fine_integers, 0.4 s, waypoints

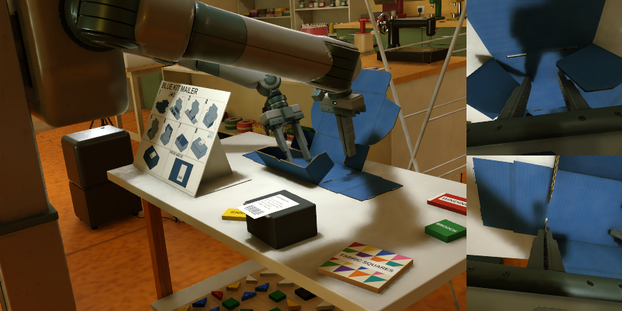R 748 -70 71, 16 -1 -99, 2 100 -1, 3. L 709 108 19, 0 -50 -86, 100 -1 0, 56. Base. Camera -245 -1100 516, 49 82 -29, 84 -54 -10
74815,-7039,7142,243,29815,-148,322,70910,10830,1908,19340,19152,-5224,5579,0,0,0

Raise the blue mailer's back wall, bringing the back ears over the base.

73216,-6817,3429,-19,30174,-9,400,70861,10864,1013,19294,19268,-5154,5601,-2,8,3
